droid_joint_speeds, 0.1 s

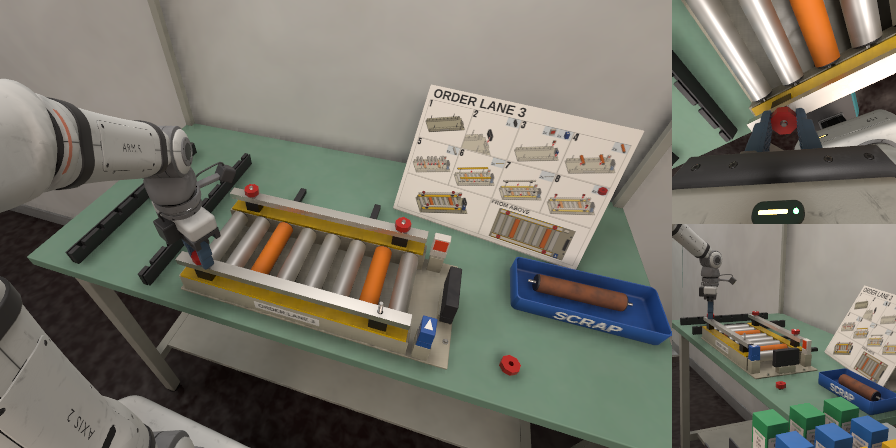R joints -24 -2 127 0 55 44, 379 145 106, 0 0 -100, -33 -94 0, 29. Torso joints 387. Base. Camera 68 -235 616, 66 25 -71, 36 -93 1

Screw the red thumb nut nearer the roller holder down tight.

[0.00, 0.00, 0.00, 0.00, 0.00, 2.09, 1.00, 0.000, 0.000, 0.000, 0.00]
